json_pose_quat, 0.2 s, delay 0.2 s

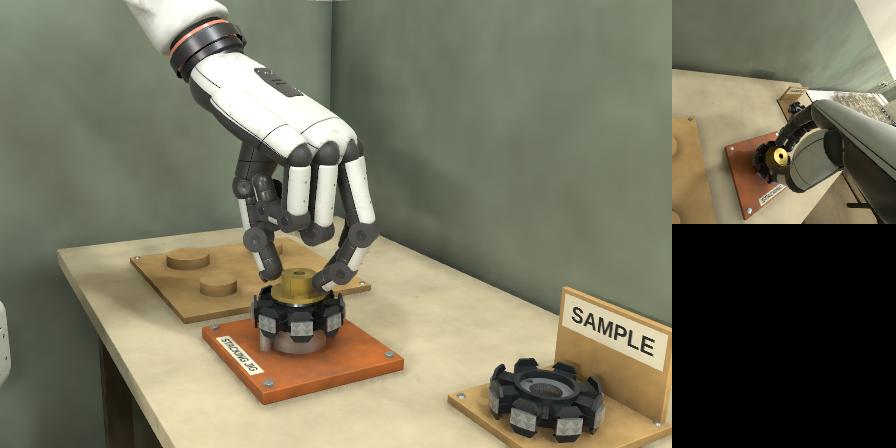R 437 195 88, -1 -1 -100, 87 -49 0, 35, tips 21 38 176, 34 94 178, 9 95 178, -14 57 93, -30 55 84. Camera 374 -414 290, 15 95 -26, 99 -15 2
{"arm": {"position": [0.437, 0.195, 0.088], "rotation": [0.003, 0.864, 0.504, -0.007], "gripper": 0.035, "thumb": [0.021, 0.038, 0.176], "index": [0.034, 0.094, 0.178], "middle": [0.009, 0.095, 0.178], "ring": [-0.014, 0.057, 0.093], "little": [-0.030, 0.055, 0.084]}}

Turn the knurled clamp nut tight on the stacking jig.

{"arm": {"position": [0.435, 0.194, 0.087], "rotation": [0.002, 0.778, 0.629, -0.004], "gripper": 0.023, "thumb": [0.021, 0.045, 0.176], "index": [0.033, 0.090, 0.177], "middle": [0.009, 0.089, 0.177], "ring": [-0.015, 0.058, 0.094], "little": [-0.030, 0.054, 0.084]}}
